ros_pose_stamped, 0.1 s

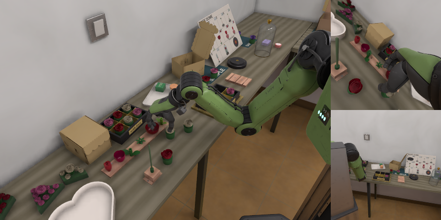R 504 -260 119, -1 -1 -100, 91 -42 0, 49, tips 15 15 124, 24 79 125, 6 79 125, -10 40 66. Base. Camera 488 381 723, 0 -77 -63, -100 4 -4
pose: {position: {x: 0.5037, y: -0.2601, z: 0.1185}, orientation: {x: 0.842, y: 0.540, z: -0.007, w: 0.002}}
gripper: {position: 0.0491}
thumb: {thumb_x: 0.0148, thumb_y: 0.0149, thumb_z: 0.1242}
index: {index_x: 0.0238, index_y: 0.0789, index_z: 0.1251}
middle: {middle_x: 0.0063, middle_y: 0.0791, middle_z: 0.1248}
ring: {ring_x: -0.0102, ring_y: 0.0399, ring_z: 0.0660}
base: {forward: 0.0000, left: 0.0000, turn_left: 0.000}

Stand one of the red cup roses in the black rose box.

pose: {position: {x: 0.5025, y: -0.2603, z: 0.1193}, orientation: {x: 0.842, y: 0.540, z: -0.006, w: 0.003}}
gripper: {position: 0.0493}
thumb: {thumb_x: 0.0149, thumb_y: 0.0149, thumb_z: 0.1242}
index: {index_x: 0.0238, index_y: 0.0787, index_z: 0.1251}
middle: {middle_x: 0.0063, middle_y: 0.0788, middle_z: 0.1247}
ring: {ring_x: -0.0102, ring_y: 0.0403, ring_z: 0.0656}
base: {forward: 0.0085, left: 0.0001, turn_left: 0.034}
